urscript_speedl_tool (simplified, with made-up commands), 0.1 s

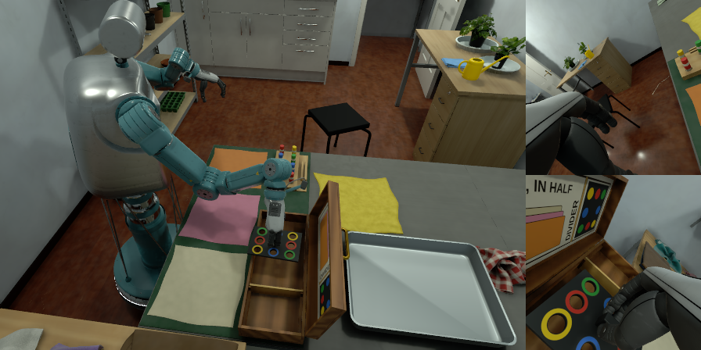R 44 820 637, 0 100 0, -15 0 -99, 9, tips 16 35 124, 21 58 124, 4 58 125. L -218 700 1335, 8 100 4, -91 9 -41, 70, tips 15 -4 125, 21 -89 126, 4 -89 125. Base. Camera 927, 0 66 75, 100 0 0

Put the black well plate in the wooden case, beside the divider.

right: speedl(in_tool([0.008, 0.206, 0.002, 0.00, 0.00, 0.00]), a=5)
right: rq_move(255)
right: set_thumb([0.000, 0.000, 0.000])
right: set_index([0.000, 0.000, 0.000])
right: set_middle([0.000, 0.000, 0.000])
left: speedl(in_tool([0.000, 0.000, 0.000, 0.00, 0.00, 0.00]), a=5)
left: rq_move(69)
left: set_thumb([0.000, 0.000, 0.000])
left: set_index([0.000, 0.000, 0.000])
left: set_middle([0.000, 0.000, 0.000])
set_base([0.000, 0.000, 0.00])
